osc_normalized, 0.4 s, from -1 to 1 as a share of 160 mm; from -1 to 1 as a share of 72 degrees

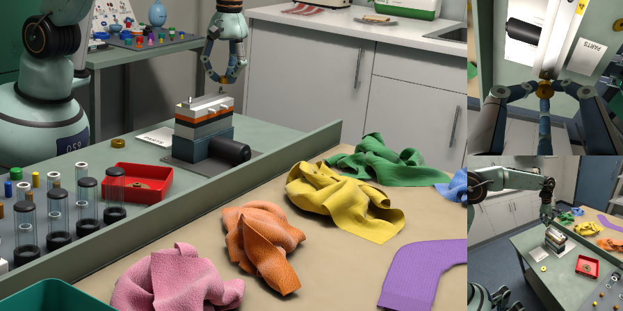R 530 -88 174, 1 0 -100, -91 41 -1, 25, tips 0 -21 145, 18 10 146, -18 9 146. Base. Camera 1167 -1484 570, -37 86 -36, 91 42 6

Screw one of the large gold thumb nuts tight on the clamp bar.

[0.005, -0.121, -0.006, 0.001, -0.001, -0.003, 0.85, 0.000, 0.000, 0.000, 0.000, 0.000, 0.000, 0.000, 0.000, 0.000, 0.000, 0.000, 0.000]
